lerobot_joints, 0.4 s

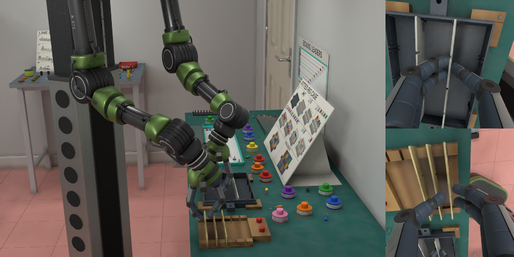R joints 12 -3 83 33 -54 124, 488 -259 63, 0 0 -100, -86 -51 0, 10, tips 0 -14 145, 12 12 146, -12 13 146. L joints -29 9 65 34 -86 51, 424 -42 36, 17 -10 -98, -85 -52 -9, 0, tips 0 8 145, 12 -7 147, -12 -7 147. Torso joints 814. Base. Camera 1071 -1347 721, -47 83 -32, 87 48 -3
{"right_j1.pos": 12.0, "right_j2.pos": -2.6, "right_j3.pos": 83.3, "right_j4.pos": 32.8, "right_j5.pos": -53.6, "right_j6.pos": 124.3, "right_grip.pos": 8, "right_thumb_x.pos": 0.0, "right_thumb_y.pos": -14.0, "right_thumb_z.pos": 145.2, "right_index_x.pos": 11.5, "right_index_y.pos": 12.4, "right_index_z.pos": 146.5, "right_middle_x.pos": -11.5, "right_middle_y.pos": 12.9, "right_middle_z.pos": 146.5, "left_j1.pos": -29.2, "left_j2.pos": 9.4, "left_j3.pos": 64.7, "left_j4.pos": 34.1, "left_j5.pos": -86.2, "left_j6.pos": 50.5, "left_grip.pos": 0, "left_thumb_x.pos": 0.0, "left_thumb_y.pos": 7.6, "left_thumb_z.pos": 144.8, "left_index_x.pos": 11.5, "left_index_y.pos": -6.8, "left_index_z.pos": 146.5, "left_middle_x.pos": -11.5, "left_middle_y.pos": -6.9, "left_middle_z.pos": 146.6, "t1.pos": 814.2, "forward.pos": 0.0, "left.pos": 0.0, "turn_left.pos": 0.0}

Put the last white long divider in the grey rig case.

{"right_j1.pos": 12.0, "right_j2.pos": -2.6, "right_j3.pos": 83.3, "right_j4.pos": 32.8, "right_j5.pos": -53.6, "right_j6.pos": 124.2, "right_grip.pos": 8, "right_thumb_x.pos": 0.0, "right_thumb_y.pos": -14.7, "right_thumb_z.pos": 145.3, "right_index_x.pos": 11.5, "right_index_y.pos": 13.2, "right_index_z.pos": 146.8, "right_middle_x.pos": -11.5, "right_middle_y.pos": 13.4, "right_middle_z.pos": 146.8, "left_j1.pos": -28.9, "left_j2.pos": 9.2, "left_j3.pos": 63.5, "left_j4.pos": 34.5, "left_j5.pos": -84.7, "left_j6.pos": 48.7, "left_grip.pos": 0, "left_thumb_x.pos": 0.0, "left_thumb_y.pos": 5.1, "left_thumb_z.pos": 143.3, "left_index_x.pos": 11.5, "left_index_y.pos": -3.3, "left_index_z.pos": 145.0, "left_middle_x.pos": -11.5, "left_middle_y.pos": -3.3, "left_middle_z.pos": 145.1, "t1.pos": 814.2, "forward.pos": 0.0, "left.pos": 0.0, "turn_left.pos": 0.0}
